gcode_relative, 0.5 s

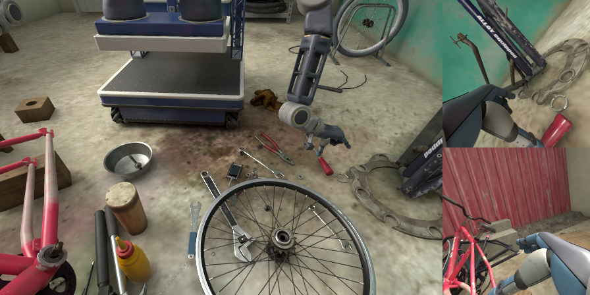R 535 -417 411, 68 61 -41, 71 -69 15, 81, tips 13 -10 103, 18 89 104, 3 90 105, -11 90 102. L 479 609 87, -4 34 -94, 10 -93 -34, 59, tips 13 9 104, 13 -88 104, 5 -37 67, -8 -34 61. Camera 1055 269 598, -74 -6 -67, -8 100 -1

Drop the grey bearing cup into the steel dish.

T2 G91 G1 X8.1 Y-4.5 Z6.2 A0.2 B0.5 C-2.5 S43.1
T2 M100 (thumb) 0.2 -11.3 1.1
T2 M100 (index) -0.3 12.4 0.9
T2 M100 (ring) 0.3 -0.4 -2.4
